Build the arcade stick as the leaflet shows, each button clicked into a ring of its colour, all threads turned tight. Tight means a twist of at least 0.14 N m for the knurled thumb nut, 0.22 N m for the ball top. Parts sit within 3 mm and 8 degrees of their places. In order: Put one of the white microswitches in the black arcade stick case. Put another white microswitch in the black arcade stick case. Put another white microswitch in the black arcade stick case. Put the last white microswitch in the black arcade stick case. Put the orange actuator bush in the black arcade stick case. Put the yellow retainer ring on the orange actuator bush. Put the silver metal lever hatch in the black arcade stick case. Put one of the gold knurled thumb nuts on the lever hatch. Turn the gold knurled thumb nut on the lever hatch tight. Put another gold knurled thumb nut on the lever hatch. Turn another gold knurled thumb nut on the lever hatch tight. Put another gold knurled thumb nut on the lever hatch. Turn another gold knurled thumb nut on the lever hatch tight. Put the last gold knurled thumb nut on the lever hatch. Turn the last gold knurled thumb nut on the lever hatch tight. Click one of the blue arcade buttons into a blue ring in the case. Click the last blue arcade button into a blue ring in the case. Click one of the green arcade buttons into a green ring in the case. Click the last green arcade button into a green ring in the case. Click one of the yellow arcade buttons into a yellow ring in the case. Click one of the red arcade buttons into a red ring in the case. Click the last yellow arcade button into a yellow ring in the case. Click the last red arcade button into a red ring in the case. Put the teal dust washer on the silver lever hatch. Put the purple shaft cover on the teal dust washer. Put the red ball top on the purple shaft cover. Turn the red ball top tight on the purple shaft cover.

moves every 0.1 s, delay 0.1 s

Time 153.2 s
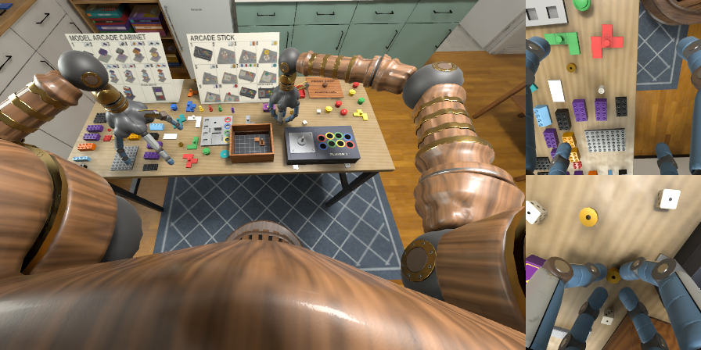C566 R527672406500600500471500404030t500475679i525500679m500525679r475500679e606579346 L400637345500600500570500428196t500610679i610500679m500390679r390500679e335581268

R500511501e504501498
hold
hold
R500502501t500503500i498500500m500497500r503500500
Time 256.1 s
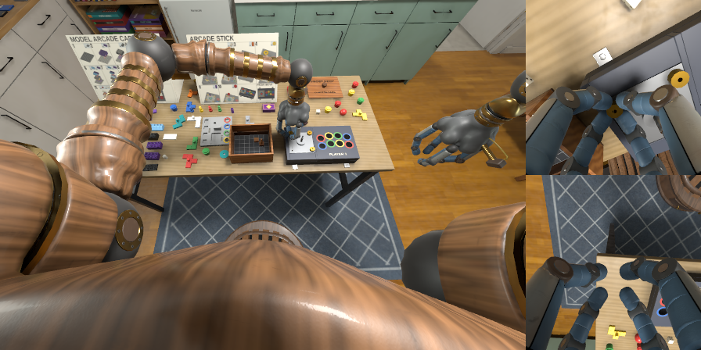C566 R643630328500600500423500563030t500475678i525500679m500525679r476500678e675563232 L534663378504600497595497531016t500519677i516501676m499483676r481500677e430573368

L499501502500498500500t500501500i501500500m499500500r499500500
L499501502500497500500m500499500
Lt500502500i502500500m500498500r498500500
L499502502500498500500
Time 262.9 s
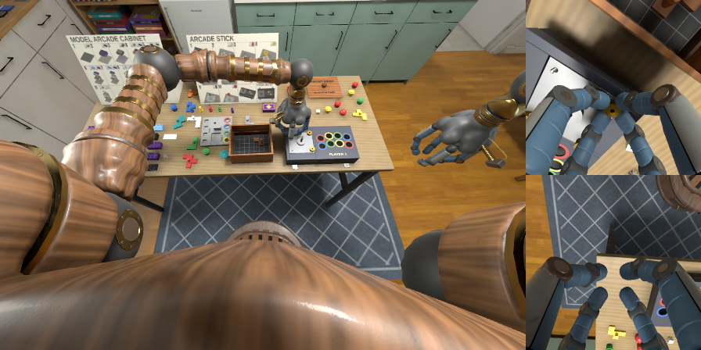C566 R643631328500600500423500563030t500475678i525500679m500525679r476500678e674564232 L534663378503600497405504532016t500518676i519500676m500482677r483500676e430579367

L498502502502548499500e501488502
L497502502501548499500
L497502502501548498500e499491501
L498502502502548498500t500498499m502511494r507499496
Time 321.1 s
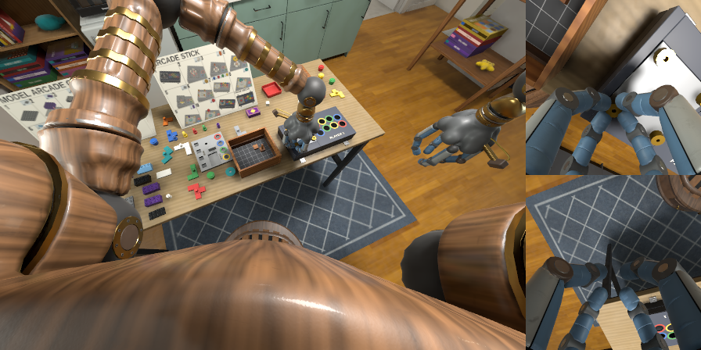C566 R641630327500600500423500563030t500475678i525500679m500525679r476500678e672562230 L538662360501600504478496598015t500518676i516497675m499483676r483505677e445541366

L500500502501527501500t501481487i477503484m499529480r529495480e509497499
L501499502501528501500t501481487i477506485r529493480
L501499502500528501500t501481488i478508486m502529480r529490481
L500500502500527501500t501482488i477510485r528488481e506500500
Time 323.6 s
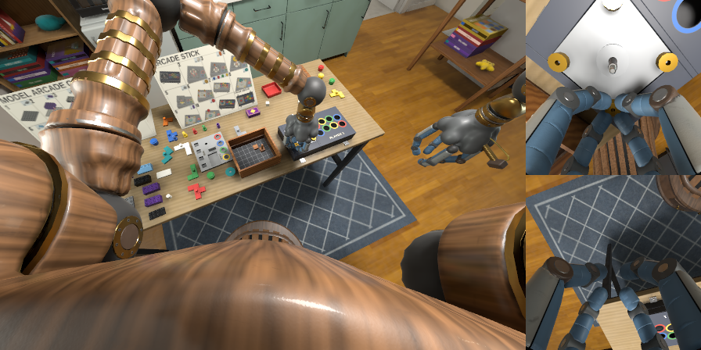C566 R641630327500600500423500563030t500475678i525500679m500525679r476500678e672563230 L539662360502600505592496539014t500516675i517500676m499483676r483498676e444543366

Li472507480m511530478r527493482
hold
Lt500487492i478503485m504524484r520497487
Lt500496498i492502496m503509496r507498496
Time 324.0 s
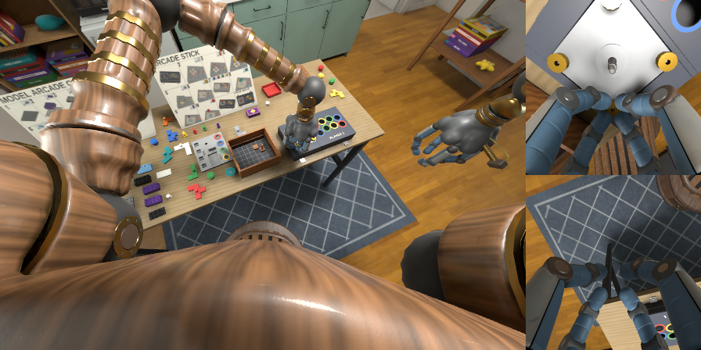C566 R641630327500600500423500563030t500475678i525500679m500525679r476500678e672563230 L539662360502600504592497538014t500516675i517500676m499483676r483499677e444543366

Lt500501500i501500500m500499500r500499500
Lt500501500r499499500
Lt500501500i502501500m501498500r499499500
Lt500501499
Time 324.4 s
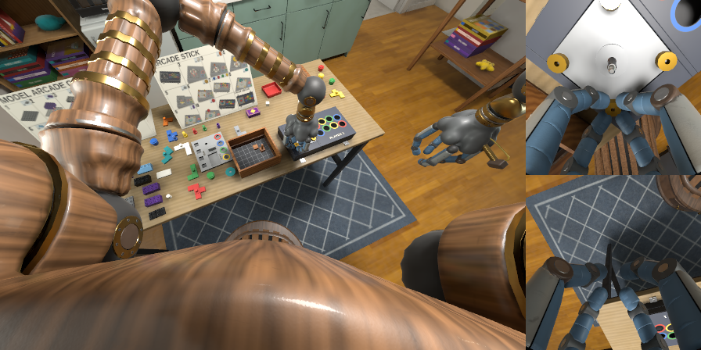C566 R641630327500600500423500563030t500475678i525500679m500525679r476500678e672563230 L539662360502600504593497537019t500519676i520499677m498480677r481499677e444543366

Lr500499499
Lm500500499r500499499
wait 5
R499501501
L499502501
hold
hold
L499493501
L499483502499500501500
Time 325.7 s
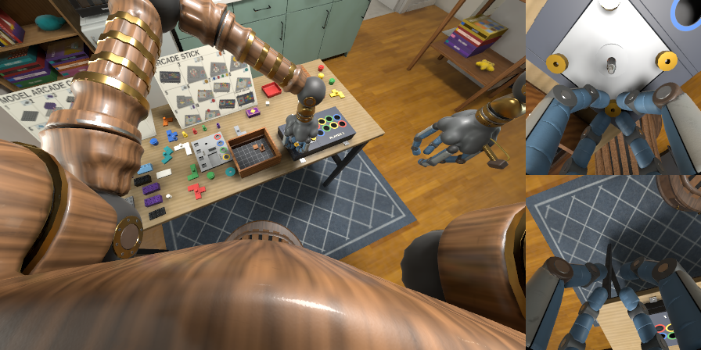C566 R641630326500600500423500563030t500475678i525500679m500525679r476500678e672563229 L539662360502600504593497537020t500519675i520500677m499480676r480498676e444543366

L499476502498500501500t500500501i501500500m500499501r499500501e504484497
L500474501497500501500t500502502i503500501m501497501r497501501e506481496
L500477501t500504503i504500502m501496502r496502502
L499483501498500501500t500504503r496502502
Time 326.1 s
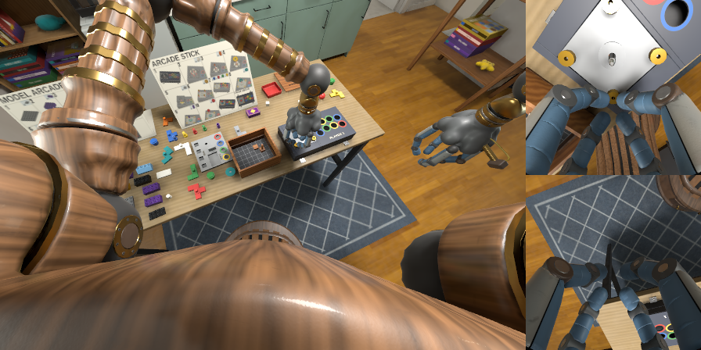C566 R641630326500600500423500563030t500475678i525500679m500525679r476500678e672563229 L539651360501600501593499537023t500520677i521500677m499478677r479498677e442536365

L498492501t500504501i503500501m501497501
L499498502t500502501r498500501
hold
Lr499500500
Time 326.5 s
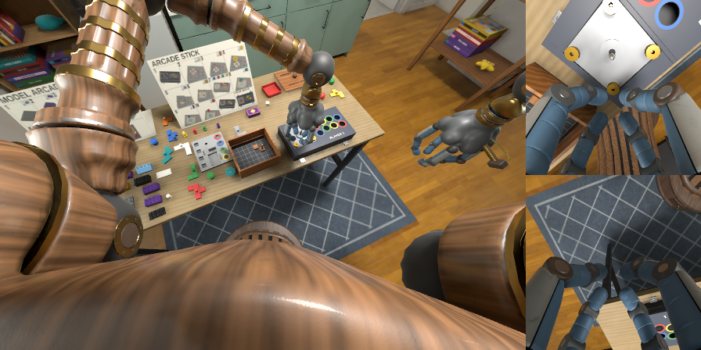C566 R641630326500600500423500563030t500475678i525500679m500525679r476500678e672562229 L539647360500600500593500537030t500525679i525500679m500475678r476500679e442535364

hold
Lm500500501 B500494505
B500484513
B499473522
B499463529
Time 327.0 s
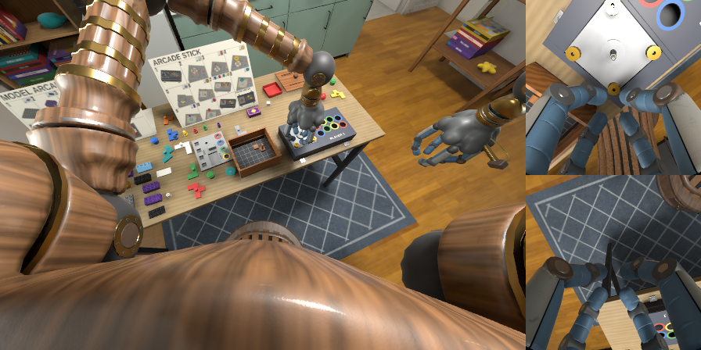C566 R642629326500600501423500563030t500475678i525500679m500525679r476500678e674563229 L539647360500600500593500537031t500525679i525500679m500475679r475500679e443535364

B499456535
B500453538
B500453539
B500455537
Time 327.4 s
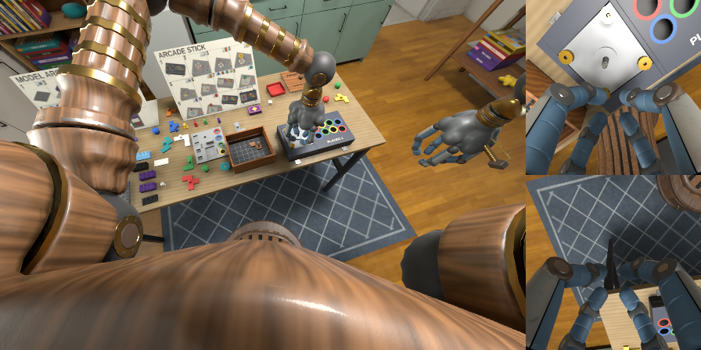C566 R641630327500600501423500563030t500475678i525500679m500525679r476500678e675563232 L539647361500600500593500537031t500525679i525500679m500475679r475500679e442535364

B499460533
B499468527
B500478519
B500489510
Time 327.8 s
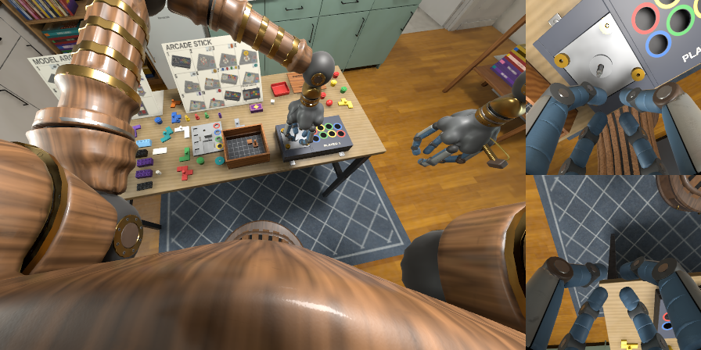C566 R640630327500600500423500563030t500475678i525500679m500525679r476500678e672562231 L538647361500600500593500537031t500525679i525500679m500475679r475500679e441535364

hold
hold
hold
hold
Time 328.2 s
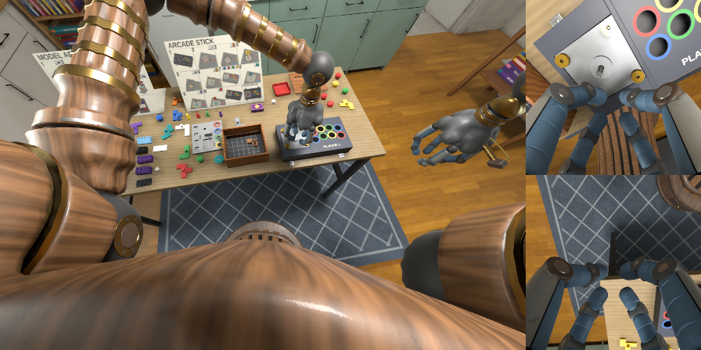C566 R641630326500600500422500563030t500475678i525500679m500525679r476500678e673562230 L538647360500600500593500537031t500525679i525500679m500475679r475500679e442535364

hold
hold
hold
hold
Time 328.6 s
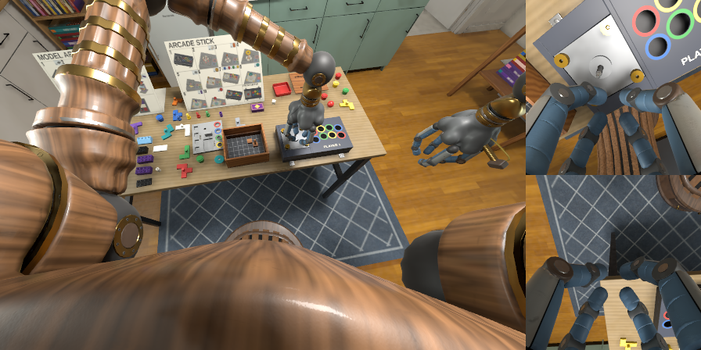C566 R641630326500600500423500563030t500475678i525500679m500525679r476500678e672563230 L539647360500600500593500537031t500525679i525500679m500475679r475500679e441535365

hold
L498500501
L492495503500498500500t500506500i506500500m500494500r494500500
L483490506500495500500
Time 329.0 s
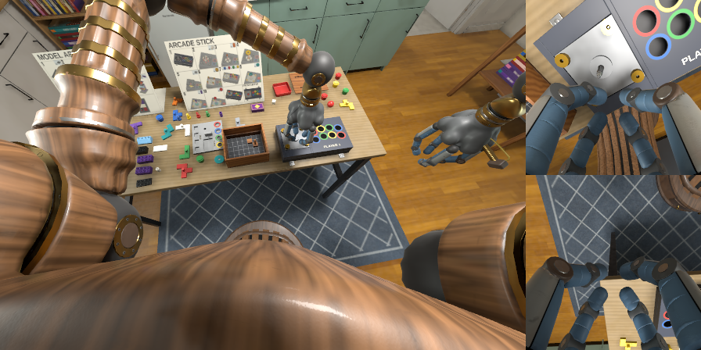C566 R641630326500600500423500563030t500475678i525500679m500525679r476500678e672562229 L538647360500600500593500537031t500525679i525500679m500475679r475500679e440534364

L469494510500492500500e480487496
L455502514500488500500m500498500e470489495
L444507518499485500500e460490493
L437508520499483500500e455490490
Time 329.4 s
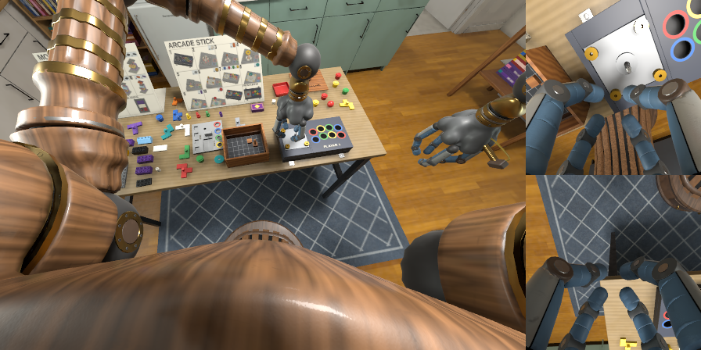C566 R641630326500600500423500563030t500475678i525500679m500525679r476500678e672562230 L526644364500600501588500548042t500531679i531500679m500469679r469500679e430531363

L435508520500482500500e453492488
L434508520500482500500e454492485
L434508520500482500500e458493483
L434507520500482500500
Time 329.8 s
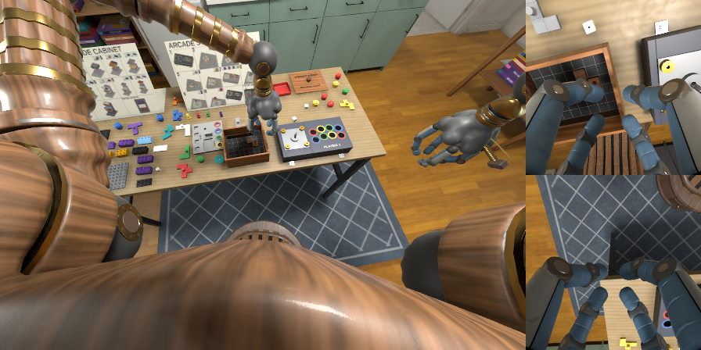C566 R641630326500600500423500563030t500475678i525500679m500525679r476500678e673563229 L495648373500600500569500572042t500531679i531500679m500469679r469500679e401528354

L434507521499482501500e451510480
L434508521499482501500e453511478
L435508521500482500500e461502476
L435508520500482501500e466495475
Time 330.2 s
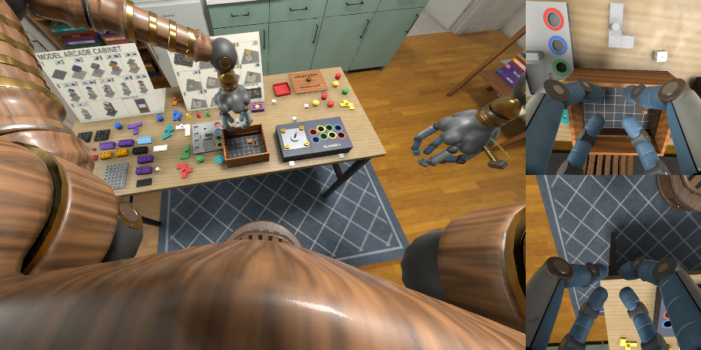C566 R641630326500600500423500563030t500475678i525500679m500525679r476500678e673563229 L467650382501600500547500588042t500531679i531500679m500469679r469500679e379532343

L435508520500482501500e471495476
L434508520500482500500e474495476
L434508521500482500500e475497476
L434507521500482501500e478500478
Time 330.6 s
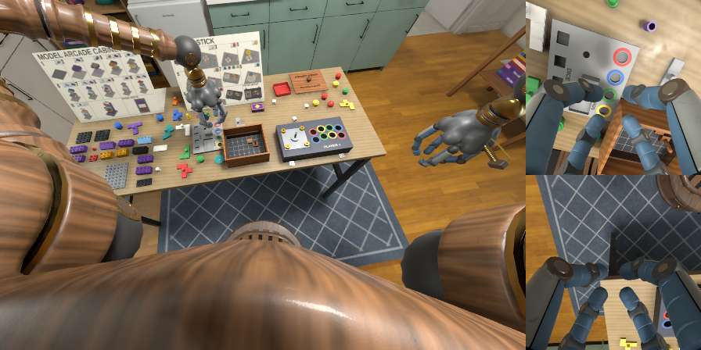C566 R642630326500600500423500563030t500475678i525500679m500525679r476500678e673563229 L438652390501600500521500598042t500531679i531500679m500469679r469500679e365533332

L434508520500482501500e481501480
L434508520500482501500e483500481
L435508521501482500500e485502483
L435508521501482500500e487505486
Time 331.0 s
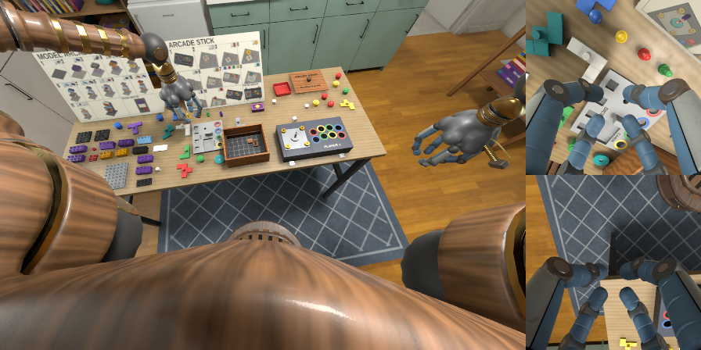C566 R642630326500600500423500563030t500475678i525500679m500525679r476500678e673563229 L413655397500600500497500600042t500531679i531500679m500469679r469500679e358535325

L435508520500482501500e489505488
L436508520500483501500e492505491
L443507518500485501500e494505493
L451506516500487501500e496504495
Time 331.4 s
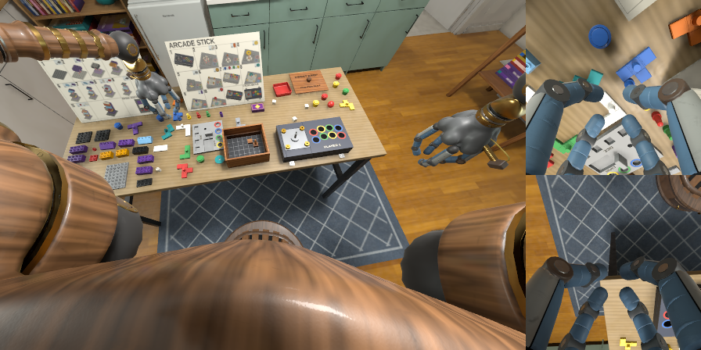C566 R642630326500600500423500563030t500475678i525500679m500525679r476500678e673563229 L382658406501600500467501595042t500531679i531500679m500469679r469500679e352542320

L464505512501489501500e497503497
L474504509501492501500e499499499
L486503505
L495503503
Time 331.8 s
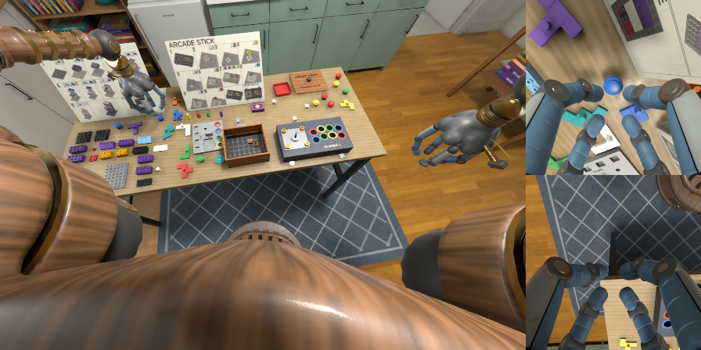C566 R642630326500600500423500563030t500475678i525500679m500525679r476500678e673563229 L368659411500600500454500589042t500531679i531500679m500469679r469500679e351545319

hold
hold
hold
hold
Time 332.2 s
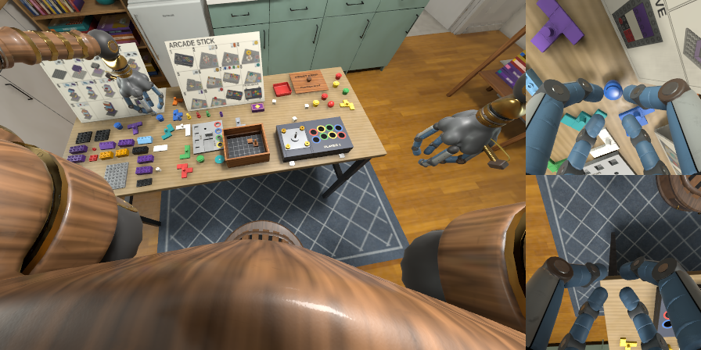C566 R642630326500600500423500563030t500475678i525500679m500525679r476500678e673563229 L367659411500600501454500589042t500531679i531500679m500469679r469500679e351545319

hold
L500503502
hold
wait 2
Le498498497
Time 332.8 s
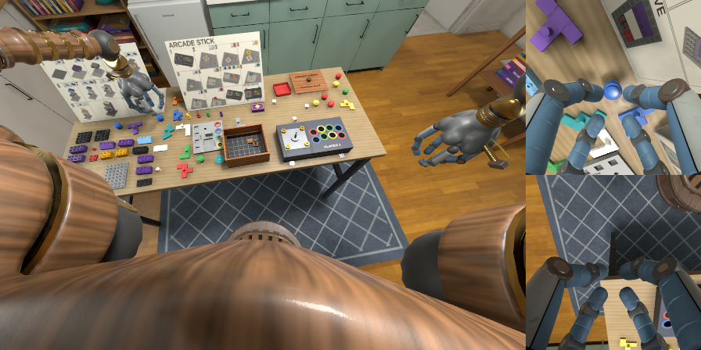C566 R642630326500600500423500563030t500475678i525500679m500525679r476500678e673563229 L368659411500600501454499589042t500531679i531500679m500469679r469500679e351546320

Le493509492
Le490518489
Le490520488
Le492519490
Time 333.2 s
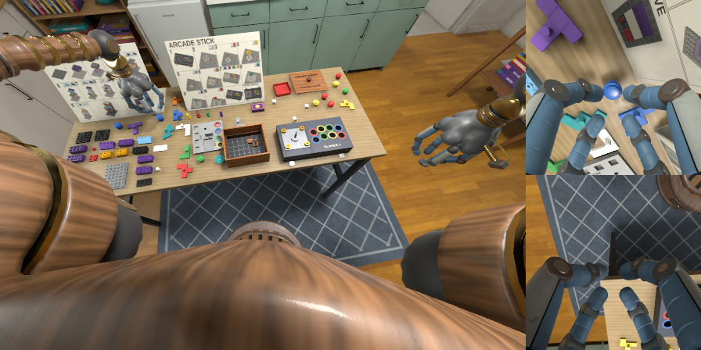C566 R642630326500600500423500563030t500475678i525500679m500525679r476500678e673563229 L368659411500600501454500589042t500531679i531500679m500469679r469500679e348554316

Le493522491
Re499500494 Le494523491
Le495523491
Le496524491
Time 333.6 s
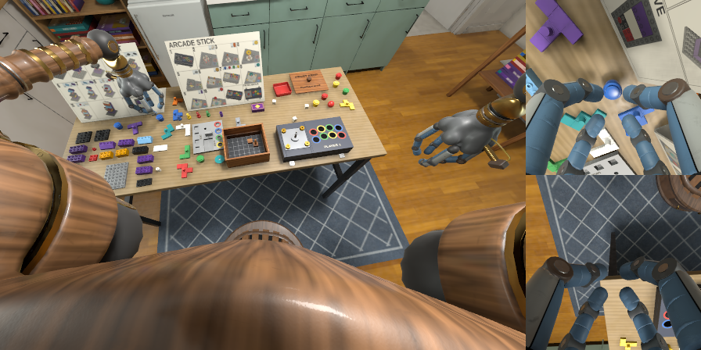C566 R642630326500600500423500563030t500475678i525500679m500525679r476500678e673562229 L368659411500600501454500589042t500531679i531500679m500469679r469500679e346566313

Le497524491
L499503501
Le499503498
hold
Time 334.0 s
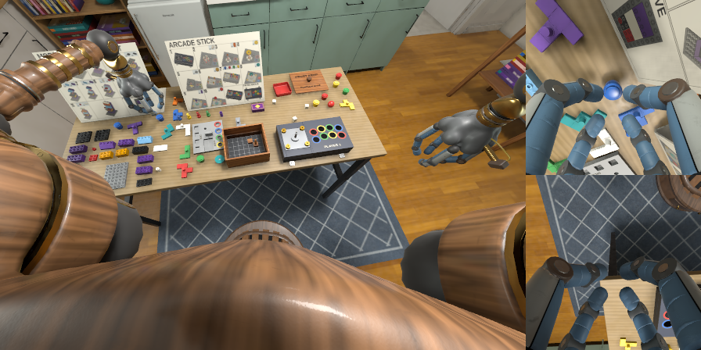C566 R642630326500600500423500563030t500475678i525500679m500525679r476500678e673562229 L367659411500600501454500589042t500531679i531500679m500469679r469500679e346574311

hold
hold
L499504502500501500500
L500512502500506500500
L501521501499510500500
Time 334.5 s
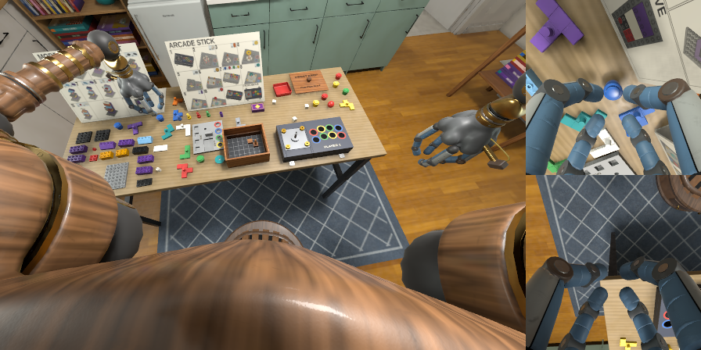C566 R642630326500600500423500563030t500475678i525500679m500525679r476500678e673563229 L367660411500600501456499590042t500531679i531500679m500469679r469500679e346575312

L501525501499510500500
L500524501500508500500
L499521501
L499518501500501500500
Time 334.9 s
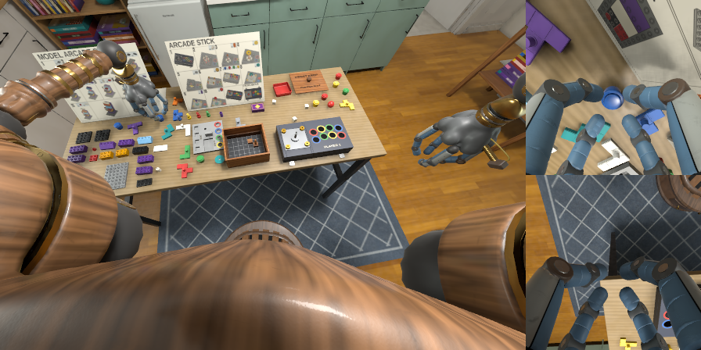C566 R642630326500600500423500563030t500475678i525500679m500525679r476500678e673563229 L368669411500600500468500595042t500531679i531500679m500469679r469500679e347580312

L500512501
hold
hold
Lt500497500i498500500m500503500r503500500
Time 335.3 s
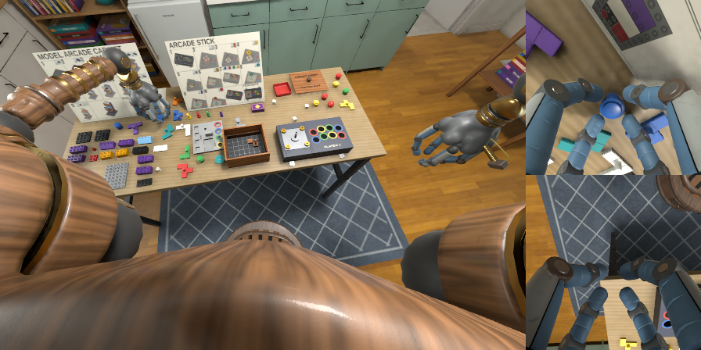C566 R642630326500600500423500563030t500475678i525500679m500525679r476500678e673563229 L368673411500600500468500595042t500531679i531500679m500469679r469500679e348582313

Lt500495500i496500500m500506500r505500500
Lt500495500i496500500
Lt500495500i495500500m500506500r505500500
Lt500496500i495500500r505500500
Lt500499500i495500500m500501499
